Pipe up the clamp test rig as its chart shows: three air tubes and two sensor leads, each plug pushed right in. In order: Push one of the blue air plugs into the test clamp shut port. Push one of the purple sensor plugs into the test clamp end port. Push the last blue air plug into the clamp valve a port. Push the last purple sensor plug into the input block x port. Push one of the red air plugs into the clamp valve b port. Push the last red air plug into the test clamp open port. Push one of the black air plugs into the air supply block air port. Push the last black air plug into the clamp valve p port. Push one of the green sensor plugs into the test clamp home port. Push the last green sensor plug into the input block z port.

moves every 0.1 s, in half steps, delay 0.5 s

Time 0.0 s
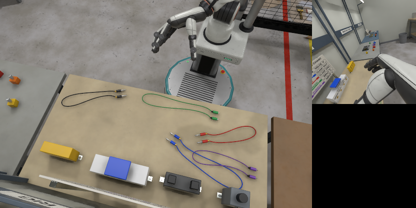C565 R514664385479561423405505530136t521485675i530648677m506649678r482650673l460647646e610614517

hold
Ri499500500m500498500
Ri497500500m500473498r500485502l500497502
Ri494500500m501437479r501441491l502469509
Ri493500499m502423446r502416458l509424494
Rm503445439r503430424l510414454
Rm502477457r501468434l506446436
Rm501495484r501495466l501486452
Rm500499491r501500492l500501478
Ri500501500m500500493r501500498l501501493
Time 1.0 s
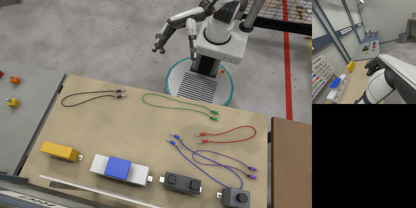C565 R514664385479561423405505530118t521485675i525648677m506600666r483607670l462626654e610614517

Rt500506501i500496500m500500495l501501495
R500504500t500511501i500490500
Rt500513501i500488500
Rt500513500i500489499
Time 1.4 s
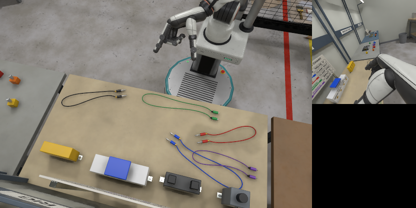C565 R514664385479561423405505530097t521484675i522643678m509562612r485557596l469555591e610614517

Rt500512500i500488500
Rt499512500i499488500
Rt499513500i499486499
Rt500512500i500488494
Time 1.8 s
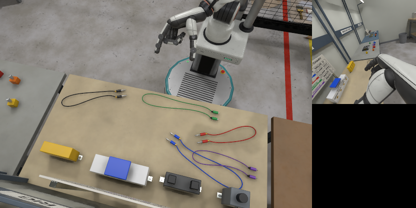C565 R514665385479561423405505530084t522493676i522635678m509562606r486557594l469556585e610614517

Rt501510499i501488485
Rt501509494i502488480
Rt500510487i502490486
Rt501509484i502490494 B506503500
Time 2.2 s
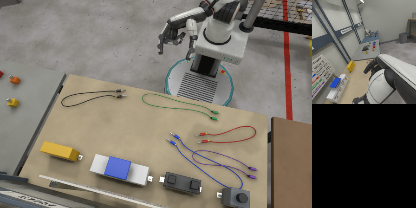C565 R514665385479561423405505530061t521508677i521620678m509562606r486557594l469556585e610614517

Rt500504491i501491499 B518509500
Rt501506490i500494499 B531515500
Rt501510494i500497500 B541520500
Rt502510495 B549523500
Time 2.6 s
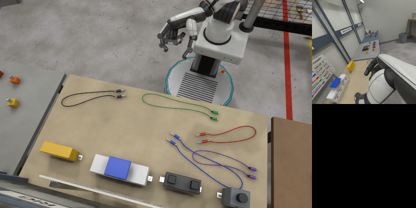C565 R514665385479561423405505530037t522523673i523601659m509562606r486557594l469556585e610614517

Rt501508499i500499500 B553525500
Rt500500499i501494498m500500499r500501498l501500499 B551524500
Rt500498500i500499500m500501500r500501500l501500500 B547523500
Rt500498500i500499500 B538518500
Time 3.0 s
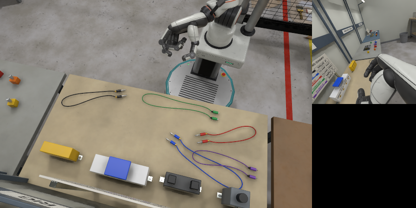C565 R515665375479560423405505530023t523532658i524592656m509561605r486557594l469556585e611614509

Rt501507498i501495498m500500498r500500498l500500498 B529514500
Rt501504500i500501500m500500501r500499500l500499500 B516507500
Rm500500501r500500501
Rt500499501r500500501
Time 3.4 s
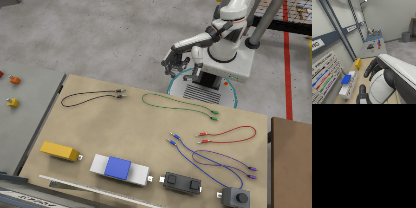C565 R517665349479561423405505530014t524540654i525590656m509561605r486557593l470556584e612614484

hold
hold
hold
hold
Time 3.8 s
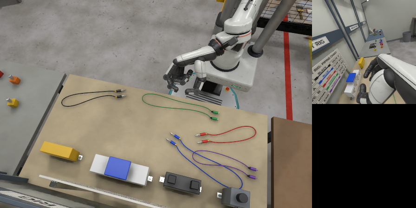C565 R518665337479561424405505530011t525543654i525589656m509562604r486557593l470555584e613614470

hold
R503512495503508499500
R506526489505516498500
R507538481506522497500
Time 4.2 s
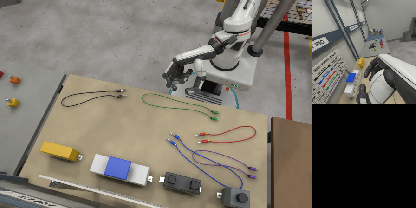C565 R518665338479561423405505530013t525542655i525591657m509562605r486557594l470555584e613614470

R509546478506528497500
R511554474508534497500
R512556472509534496500
R512556472510534494500
R511556474510534494500
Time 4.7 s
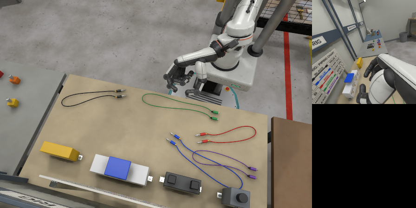C565 R518668338475562426407505536013t525542655i525591657m509562605r486557594l470555584e609612468

R509558473508534493500
R509558473506534492500
R509558475506534492500
R509556475506534492500
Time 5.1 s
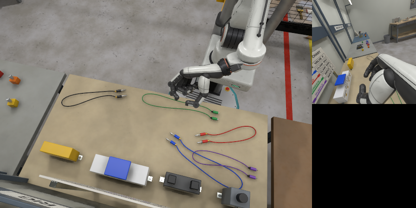C565 R520679333460567438418504557013t525542655i525591657m509562605r486557594l470555584e597605452

R509556475507534490500
R509556475506534489500
R507556474504534488500
R506556476503534490500
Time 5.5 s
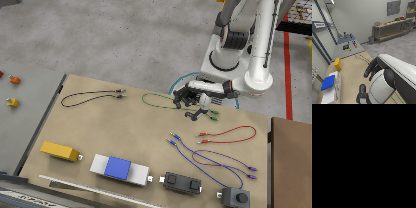C565 R522692329448573455437503577013t525542655i525591657m509562605r486557594l470555584e592602427

R506556476503532490500
R505554478503532490500
R505554478501532489500
R503556477499534488500
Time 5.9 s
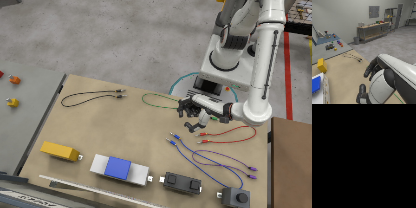C565 R523704324443578473460502592013t525542655i525591657m509562605r486557594l470555584e589607403

R503554477499534488500
R504554479499532488500
R502554479498532487500
R502554479497534489500
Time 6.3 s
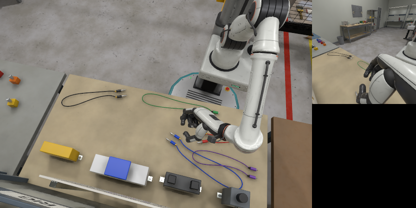C565 R525717319444582491486501599013t525542655i525591657m509562605r486557594l470555584e584617383

R502554479495532488500
R501556480495532488500
R497556485494530490500
R492558489494528490500
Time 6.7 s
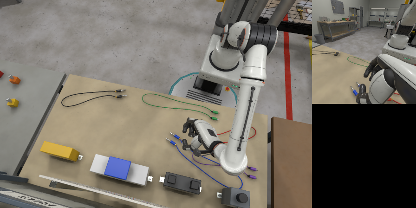C565 R526730315450586506512500599013t525542655i525591657m509562605r486557594l470555584e578631368

R488550498495522493500
R487540504496514495500
R490520506495506497500
hold
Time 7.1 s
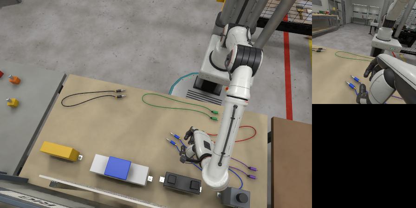C565 R528743310460590517538499592013t525542655i525591657m509562605r486557594l470555584e571646358

R499496502
hold
hold
hold
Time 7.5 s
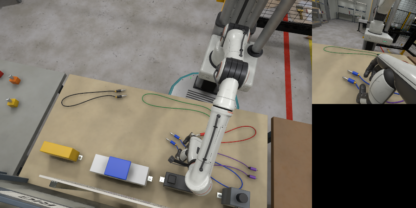C565 R527754309468592522554499584013t525542655i525591657m509562605r486557594l470555584e565656355

R498498504
hold
hold
hold
R489502508500492500500
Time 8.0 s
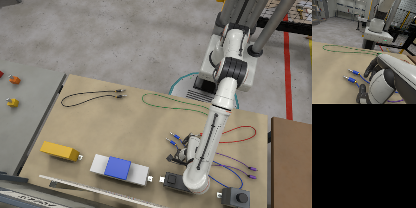C565 R526755310469593520555500584013t525542655i525591657m509562605r486557594l470555584e564656355

R477506513500484500500
R471510516500480500500
R469512516500478500500
R474518516500482500500
R477524513500486500500
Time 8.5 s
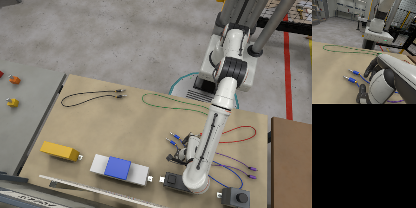C565 R526755310469593520555500584013t525542655i525591657m509562605r486557594l470555584e564655355

R485526508499492502500
R493522505
R498512504
R500508504500500500500
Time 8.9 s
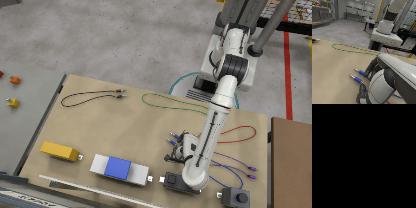C565 R520758312467593516542500591013t525542655i525591657m509562605r486557594l470555584e564653357

hold
Ri499501501
R499506502
R497502496
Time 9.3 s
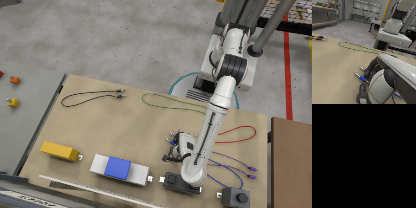C565 R516762314465593513536500593013t525542655i525591656m509562605r486557594l470555584e563654357

R495500488
R494504481
R492510480
R494512486
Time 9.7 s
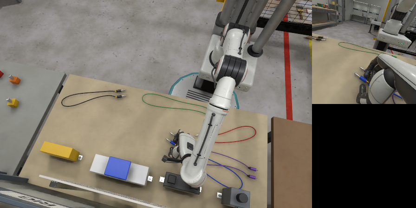C565 R516763314466593515536499593013t525542655i525590656m509562605r486557594l470555584e563654356

R496512491
R498508495
hold
Rt499498501
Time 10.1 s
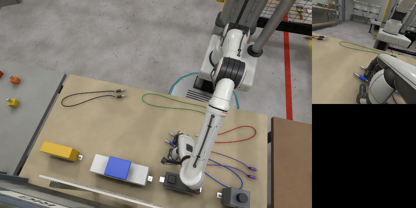C565 R515763311466593514536499593013t525542655i524592657m509562605r486557594l470555584e563657355

hold
R499506502t499497501
R494500503
R490496506t499497502
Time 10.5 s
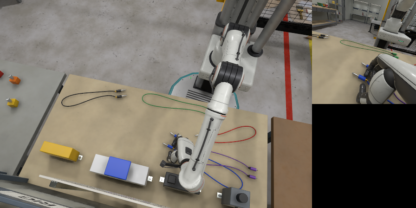C565 R514765309465593514536500593012t525543654i525591656m509562605r486557594l470555584e562661354

R492500507i500501502
R497504505
R498504504
hold
Rt500505500i500495500
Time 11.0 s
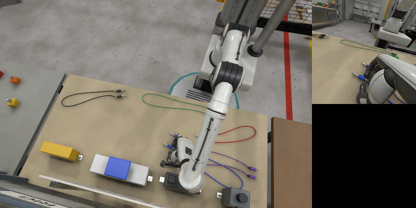C565 R514765309465593513536500593013t525542654i525591656m509562605r486557594l470555584e562661354

hold
Rt500505500i500494500
Ri501495500
Rt500502500i501495500
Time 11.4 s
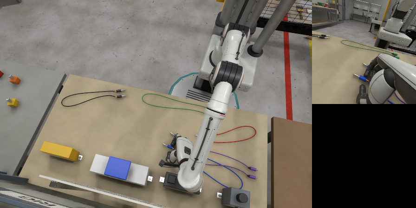C565 R513764309465593513536500593014t524541655i525591657m509562605r486557594l470555584e562660354

Ri501495500
Rt499503500i500495500
Rt499503500i500495500
Rt499500500i500499500
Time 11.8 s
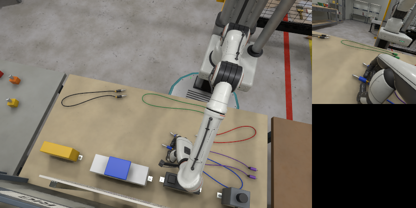C565 R513765309465593513536500593007t525546655i525587656m509562605r486557594l470555584e562661354

Rt500502499i500498498m500500497r500501497l501501498
Rt501505498i501495497m500500495r500500496l501501496
Rr500500496
Rt500507498i501494498m500500495r500500496l501501496
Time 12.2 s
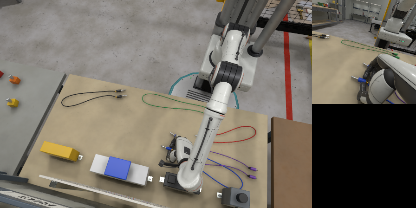C565 R513765309465593513536500593002t525548654i526581657m509562605r486557594l470555584e562661354

Rm500500496r500500496l501501496
Rm500500496r500500496
Ri501494497m500500496r500501496l500501497
Rm500500496r500501496l500501497
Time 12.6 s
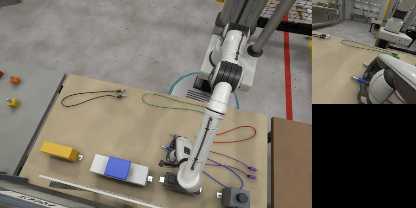C565 R513765309465593513536500593001t525549654i526580656m509562601r486557591l470556582e562661354

R500492504500498500500t501512495i502489494m500501496
R500472504500494500500t502520491i504481489r499502498l500501498
R498454504500490500500t503522489i504480488m500501497r499502498l500501498
R496446503500486500500t503518492i504483491m500501497r499502498
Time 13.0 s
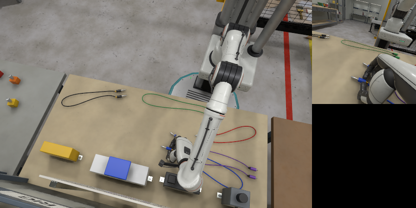C565 R513765309465593513536500593000t525549654i526579656m509562596r486557586l470557577e562661354

R488456505502482501500t503520490i504481489r500502498
R478472507502476501500t503523488i504479487r500502498
R471486508502470501500t504524487i505478486l500501499
R469492508500468500500
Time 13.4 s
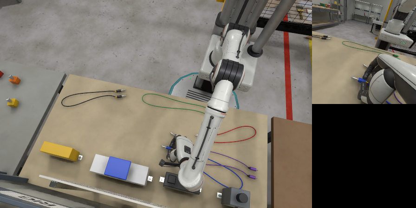C565 R513761309465593512533500594000t524550654i526579656m509563592r486559582l470558574e562658355

R466494509499466502500
R464496508501464503500
R464496508502464501500
R462494507500464500500
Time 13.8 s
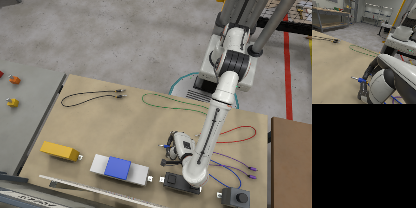C565 R509753310463593506517500599000t524551654i527579656m509564589r486561580l469559573e564650358

R461494509499464502500
R463496510499464502500
R464496508499464502500
R462494507499464502500
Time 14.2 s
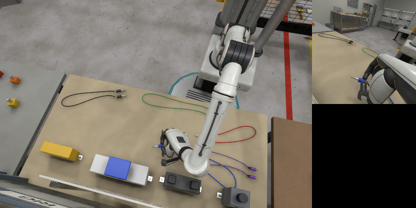C565 R501753311463593497490500600000t525551654i526578656m509564589r486561579l469560572e566642363

R461494509500464500500
R461494509502464501500
R461494509501464503500
R461496509499464502500
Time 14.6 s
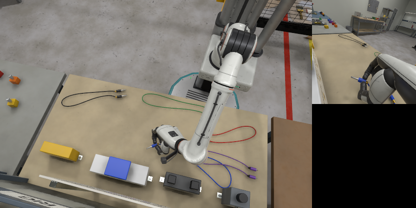C565 R493752312465593486463500593000t525551654i526578656m509564589r486561579l469560572e566635368

R461496509497464501500
R461494506499464502500
R460494508499464502500
R460496508499464502500
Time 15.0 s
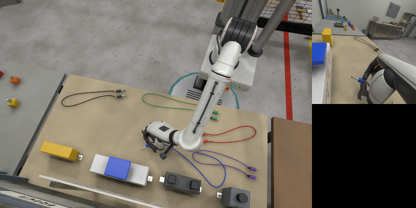C565 R485752313471593478438499579000t525551654i526578656m509564589r486561579l469560572e564629375

R461498505499466502500
R462502498499466502500
R470510493497472501500
R480516487497480501500
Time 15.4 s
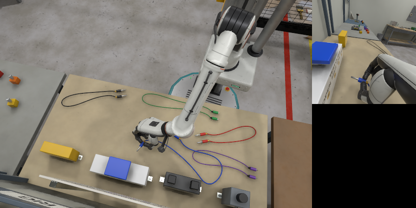C565 R477751313478593470419500558000t525551654i526578656m509564589r486561579l469560572e562624381

R490514485499490502500
R495504493499496502500
Rt503522488i504479487
Rt503518491i504483490m500501498r499501498l500500499
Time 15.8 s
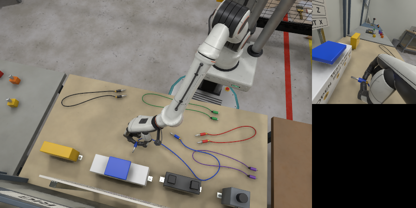C565 R469752313487593465406500535000t525551654i526578656m509564589r486561579l469560572e558623387

Rt502514493i502487493m500501497r499501497l500501498
Rt502511495i502490495m500501498r499501498l500500499
R502500501m500500501
R501500494500502500500r500500501l501499501
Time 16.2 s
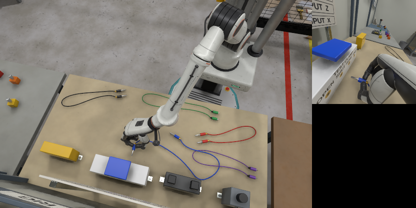C565 R467755311489593464404500528000t525551654i526578656m509564589r486561579l469560572e555625386

R502502483501502498500
R501502469503502499500
R497500462503502499500
R497500467l501500501
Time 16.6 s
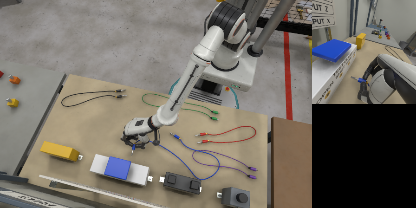C565 R467755311489592464404500528000t525550654i526579656m509565587r485562577l468560571e555625386

R496498473t502514494i503487493m500499501
R498498478t502516492i503485491
R498496483t502512495i502488494m500500499
R498498490m500500499
